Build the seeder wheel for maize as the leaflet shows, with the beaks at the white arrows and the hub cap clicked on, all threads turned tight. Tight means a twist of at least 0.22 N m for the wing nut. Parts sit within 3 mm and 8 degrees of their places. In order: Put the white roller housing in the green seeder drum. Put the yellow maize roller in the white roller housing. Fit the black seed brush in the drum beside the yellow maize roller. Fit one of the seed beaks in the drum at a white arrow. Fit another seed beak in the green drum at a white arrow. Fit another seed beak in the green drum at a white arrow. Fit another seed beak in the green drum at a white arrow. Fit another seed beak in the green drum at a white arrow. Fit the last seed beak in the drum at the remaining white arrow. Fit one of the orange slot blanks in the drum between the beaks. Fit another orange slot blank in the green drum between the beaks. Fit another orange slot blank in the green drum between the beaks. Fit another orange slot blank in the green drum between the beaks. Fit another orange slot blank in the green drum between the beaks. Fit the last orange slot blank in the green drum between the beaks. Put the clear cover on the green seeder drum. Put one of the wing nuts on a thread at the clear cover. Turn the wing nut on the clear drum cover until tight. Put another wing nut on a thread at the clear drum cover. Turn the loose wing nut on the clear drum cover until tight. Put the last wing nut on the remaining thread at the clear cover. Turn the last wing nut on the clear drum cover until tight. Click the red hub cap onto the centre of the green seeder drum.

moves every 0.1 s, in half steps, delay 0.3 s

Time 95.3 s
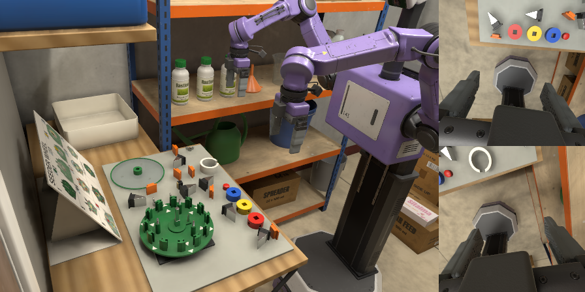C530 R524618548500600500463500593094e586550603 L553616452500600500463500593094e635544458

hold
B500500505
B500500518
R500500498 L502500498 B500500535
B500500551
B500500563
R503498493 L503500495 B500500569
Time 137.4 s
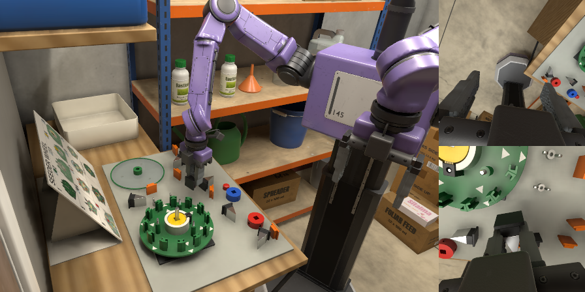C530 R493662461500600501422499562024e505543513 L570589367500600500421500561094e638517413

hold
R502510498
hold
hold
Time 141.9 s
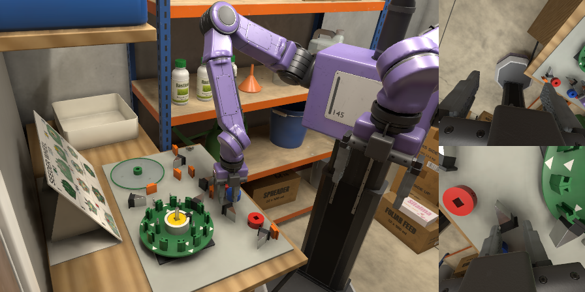C530 R520674454500600501406500466034e503549497 L570589367500600500421500561094e638517413

hold
R502504500500498500500
hold
hold
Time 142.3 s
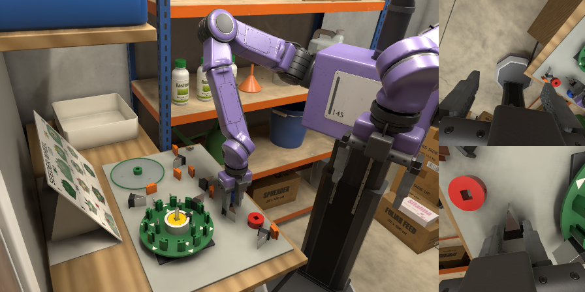C530 R522678454500600500413500451034e502552495 L570589367500600500421500561094e638517413

hold
R498504502
R498508502500502500500
R496518503500504500500
R498526502
R498534502
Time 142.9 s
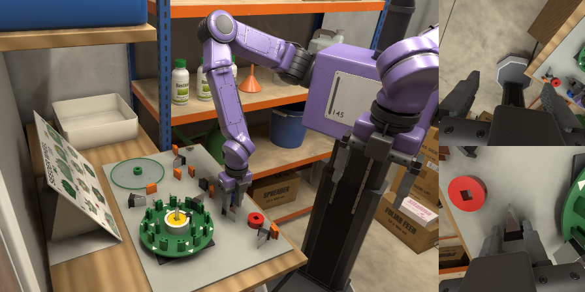C530 R522678454500600501413500451034e502553495 L570589367500600500421500561094e639517413

R500534500
R500528500
R500520500
R500512500
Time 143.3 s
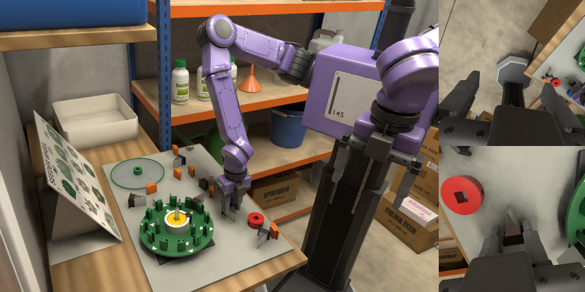C530 R522683454500600501412500452034e502556492 L570589367500600500421500561094e638517413

R500506500498500500466
hold
hold
hold
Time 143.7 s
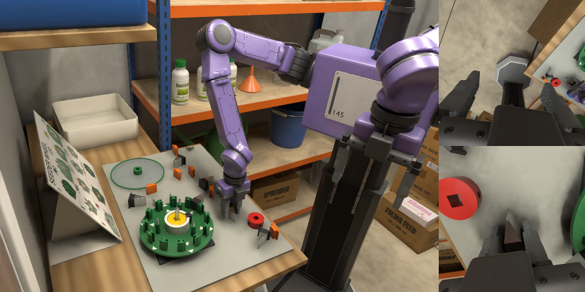C530 R522685454500600500412500452032e502558491 L570589367500600500421500561094e638517413

R500498500
R500488500500490500500
R500472498500478500500e500484518
R496442491500456500500e502466536
R490416480502436500500e504454548
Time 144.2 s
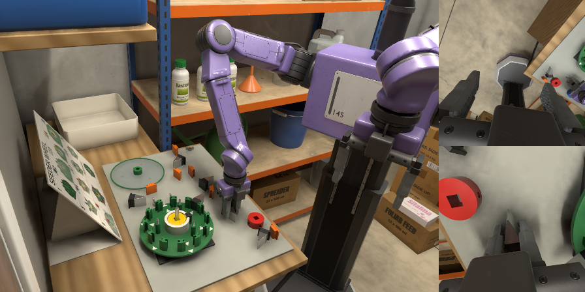C530 R522685454500600500412500452024e502557491 L570589367500600500421500561094e638517413

R477396458502418500500e505454554
R464390436502410500500e502468549
R453408414502406498500
R445434401500408498500
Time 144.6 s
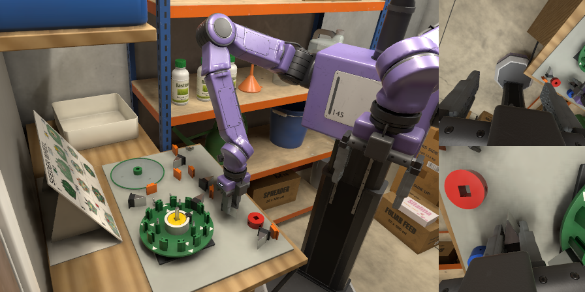C530 R521676452499600500427499432024e502551497 L570589367500600500421500561094e638517413

R448474407500416498500
R457504421500430500500
R473522448500452500500
R484526471498472500500
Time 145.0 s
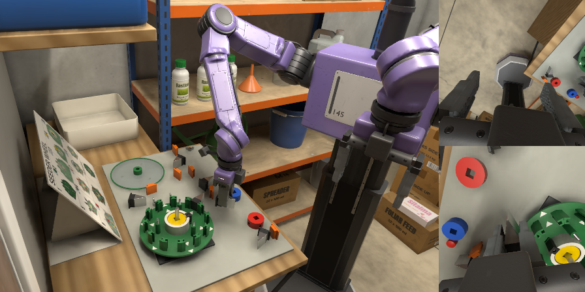C530 R513662439500600500469501405024e501552499 L570588367500600500421500561094e638517413

R493520487
hold
hold
R500500500
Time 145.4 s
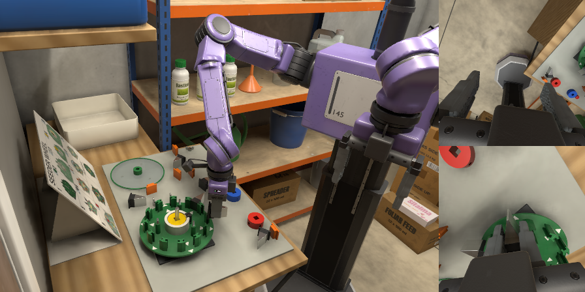C530 R509665431500600501495501400024e501557494 L570589366500600500421500561094e638517413

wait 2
R500502500
R500504500
R500506500
R500508500
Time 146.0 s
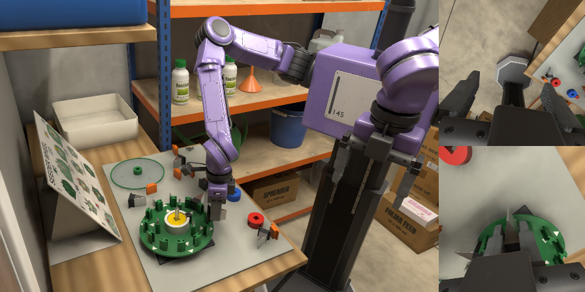C530 R509666430500600500496500400024e501557494 L570589367500600500421500561094e638517413

R500510500
R500512502e498512498
R500514502e497512496
R500516500e497512496
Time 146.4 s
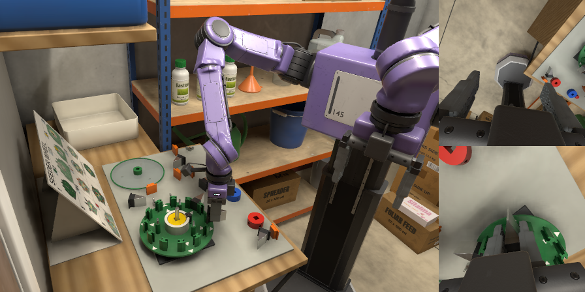C530 R509667430500600500496500400024e501558494 L570589367500600500421500561094e638517413

R500520500e498512492
R500528500e499516488
R500534502e499518486
R500534500e499520486
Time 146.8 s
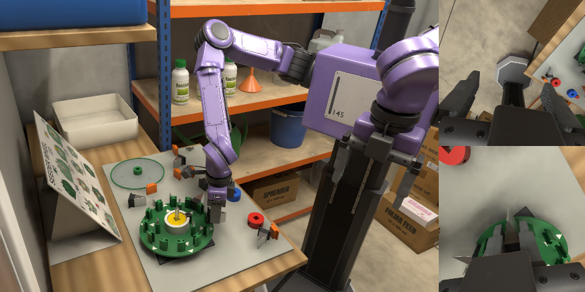C530 R509669430500600500496500400024e500560493 L570588367500600500421500561094e638517413

R500528500e499516488
R500522500e500514490
Re501508494
hold
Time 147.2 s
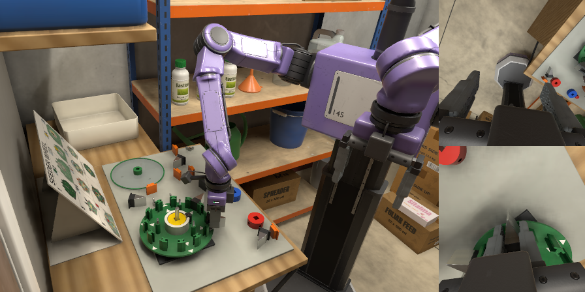C530 R508675431500600500496500400024e500562491 L570589367500600500421500561094e638517413

hold
hold
hold
R500502500500500500510
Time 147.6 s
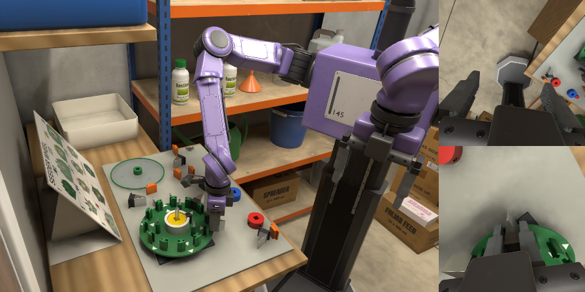C530 R508676430500600500496500400024e500563490 L570589367500600500421500561094e638517413

R500502500500500500507
hold
hold
R500496500
R500488500
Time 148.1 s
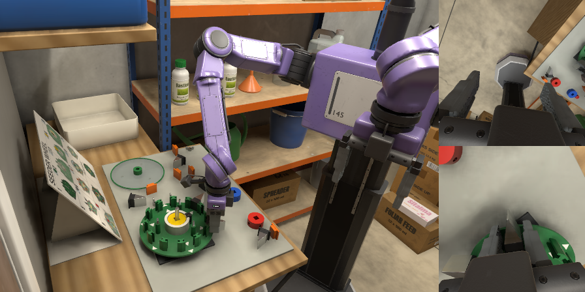C530 R508677430500600500496500400031e500563490 L570589367500600500421500561094e639517413

R500476500
R502464500
R506458501500506500500
R514458499500518500500
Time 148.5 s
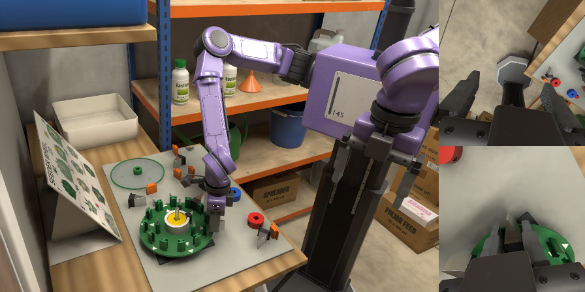C530 R508675430500600500496500400031e500562491 L570589367500600500421500561094e639517413

R528466498500542500500e511468496
R548476496500570500500e522462477
R566486494502594500503e532456459
R582494493502610500500e547452439
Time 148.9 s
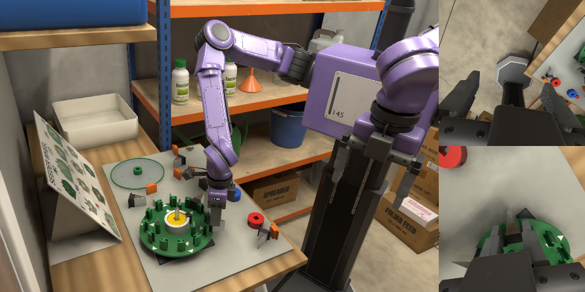C530 R510669430500600500488500401031e501558492 L570589367500600500421500561094e639517413

R594502492502618500500e560450424
R600510491500622500500e572452413
R596516492500624500500e583458409
R591524495500624500500e589466410
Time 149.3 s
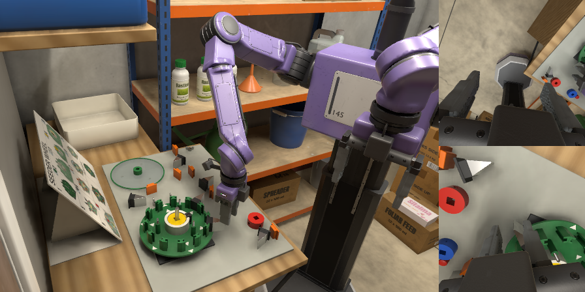C530 R522668429500600500437500422034e508550484 L570589367500600500421500561094e638517413

R579528496500624500500e593476415
R567530496500622500500
R550530496500614500500
R534530497500600500500
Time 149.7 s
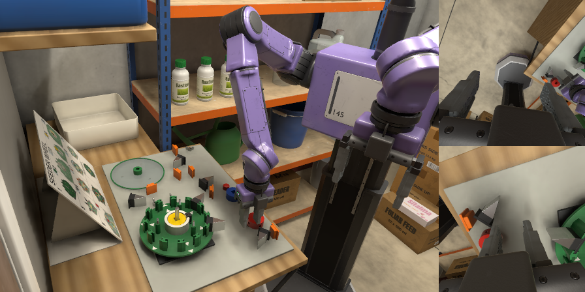C530 R537671428500600500402500479034e521544469 L570589367500600500421500561094e638517413

R522528497498576500500
R512522499498548500500
R506514501
R502508500500510500500
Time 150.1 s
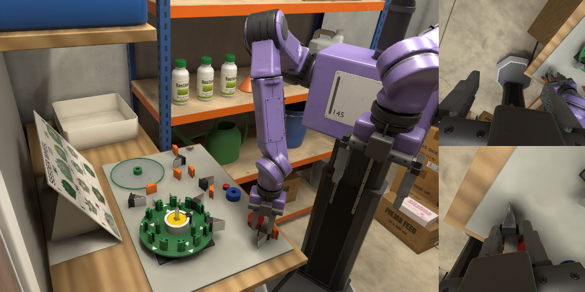C530 R544676427500600501406499535034e534544460 L570589367500600500421500561094e638517413

hold
R500500500
hold
hold
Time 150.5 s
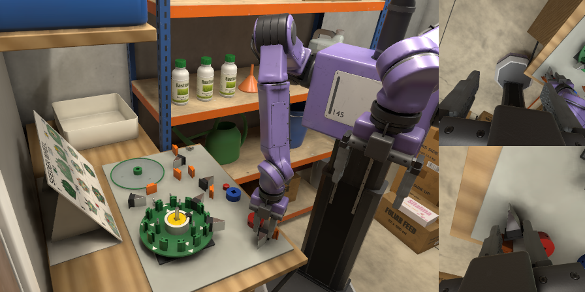C530 R544678427499600500411499545034e537545457 L570589367500600500421500561094e638517413

hold
R500504502
R498510502
R498520502500500498500
R498528502
R500534500
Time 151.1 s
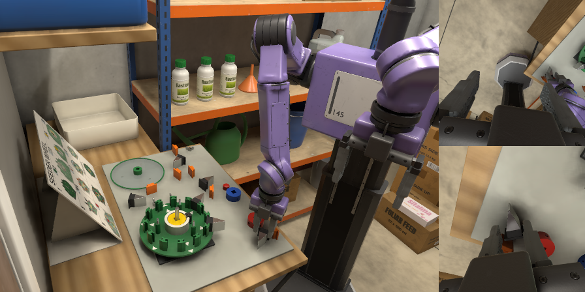C530 R544678428499600500411499545034e537545457 L570589367500600500421500561094e638517413

R500534500
R500530500
R500520500
R500512500
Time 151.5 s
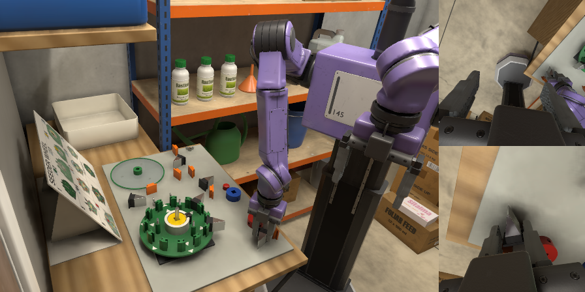C530 R544683428500600500411500545034e537549455 L570589367500600500421500561094e638517413

R500506500500500500466
hold
hold
hold
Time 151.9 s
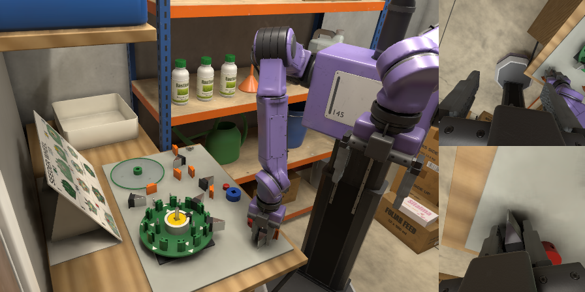C530 R544686428500600500411500545026e537551454 L570589367500600500421500561094e638517413

R498498500500498500500
R494488499500492500500
R485472495500484500500
R462450485500468500500e441476549
R435432473500452500500e413480571
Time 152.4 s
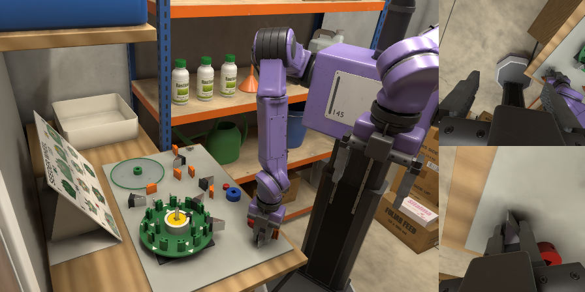C530 R544685428500600500410500544024e537551454 L570589367500600500421500561094e638517413

R404422459500440500500e390492590
R379420450500434500500e389508597
R362426445500432500500
R355434442500430500500
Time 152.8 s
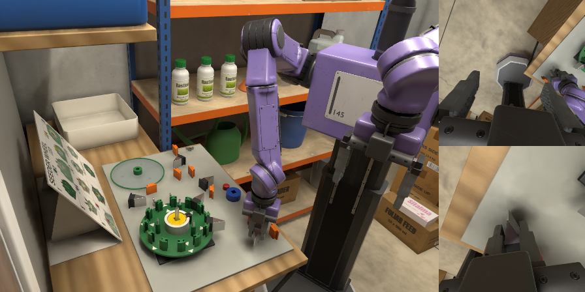C530 R536676424500600500403500523024e525548463 L570589367500600500421500561094e639517413

R355446442500430500500
R359458444500432502500
R376482453500438502500
R398502460498448502500
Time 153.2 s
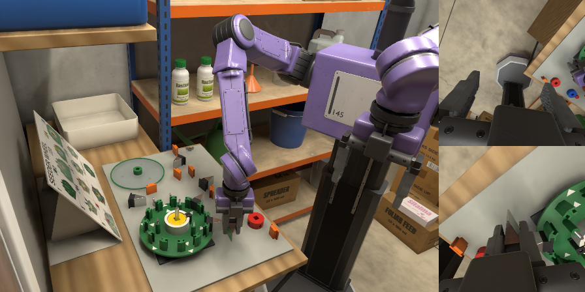C530 R514665415501600500401501485024e511553476 L570589367500600500421500561094e639517413

R431520474498464500500
R462526483
hold
R497510496
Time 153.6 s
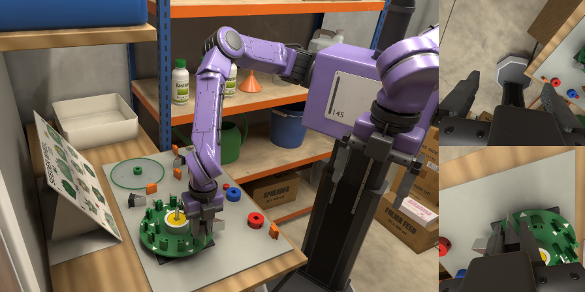C530 R496664408501600500410501457024e507562477 L570589367500600500421500561094e639517413

hold
hold
hold
R500504500
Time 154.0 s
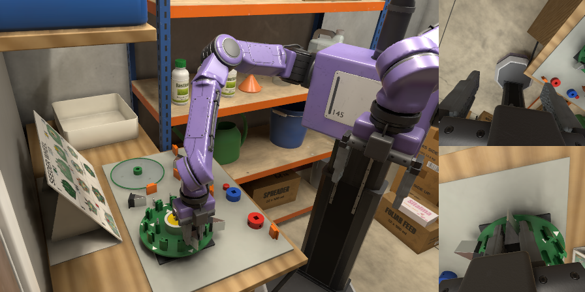C530 R494666407500600500411500453024e507564476 L570589367500600500421500561094e638517413

R502506500
R502508500
R502508500e498508500
R500510500e498510500
R500512500e498510500
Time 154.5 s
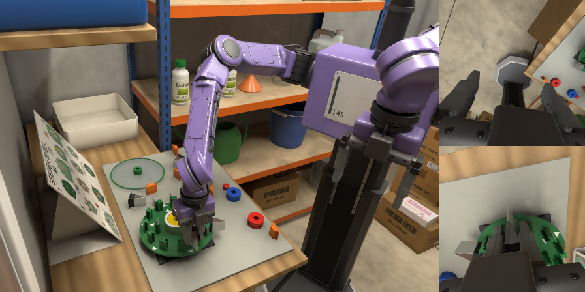C530 R494667407500600500411500453024e507565476 L570589367500600500421500561094e638517413

R498514500e500510498
R500514500e499510496
R500522500e501514494
R502528500e501518494
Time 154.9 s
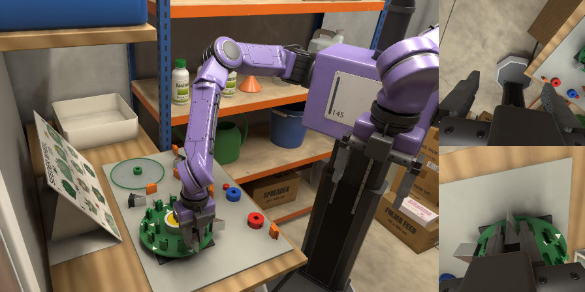C530 R494668407500600500411500454024e506567476 L570589367500600500421500561094e638517413

R502534502
R500534500
R500528500
R500520500
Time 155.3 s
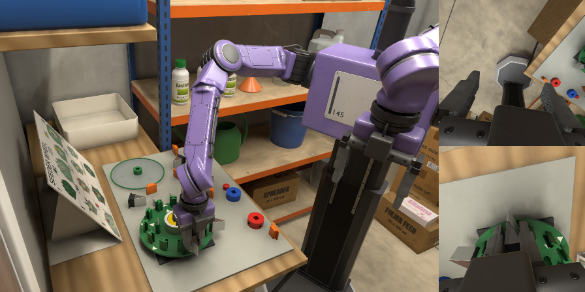C530 R494672407500600500411500453024e507569475 L570589367500600500421500561094e638517413

R500512500
R500506500
hold
hold
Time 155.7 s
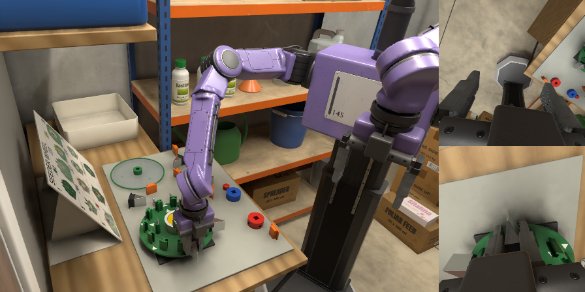C530 R494677407500600500411500454024e507572473 L570589367500600500421500561094e638517413

hold
R500504500500500500510
R500504500500500500507
hold
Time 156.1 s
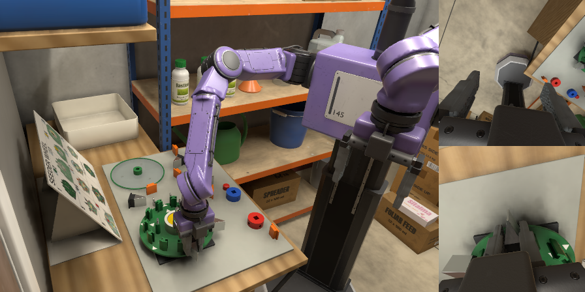C530 R494677407500600500411500454024e507572473 L570589367500600500421500561094e639517413

hold
R500494500
R500488500
R500476500
R500460500
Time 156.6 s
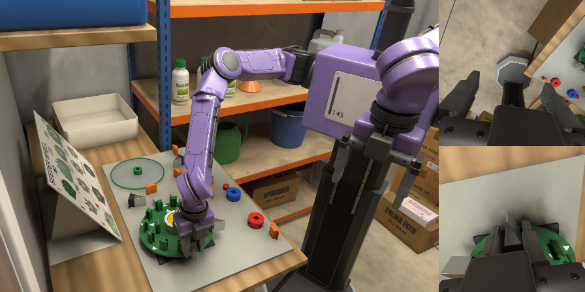C530 R494677407500600500411500454031e507572473 L570589367500600500421500561094e639517413

R493440508500508500500
R482418522500520500500
R459412547500544500500e484436559
R433418579500572500500e479434576
